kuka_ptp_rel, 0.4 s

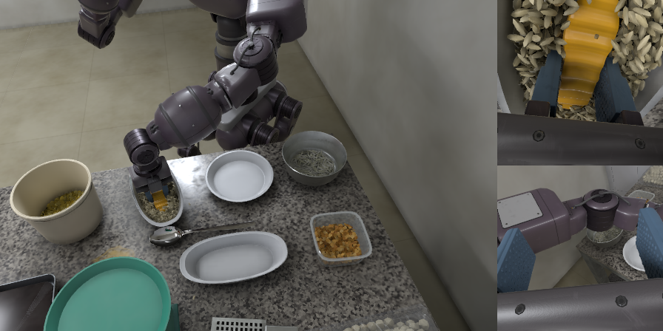R joints 64 16 -19 125 -105 62 11, 456 98 1289, -1 100 -7, 99 0 -15, 94. L joints 75 40 -75 54 -96 72 -92, 755 247 822, 0 0 -100, -85 52 0, 32. Torso joints 218. Camera 1116 799 1594, -55 -38 -74, -55 84 -2

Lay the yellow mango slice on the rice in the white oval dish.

L: GRIP(31.0)
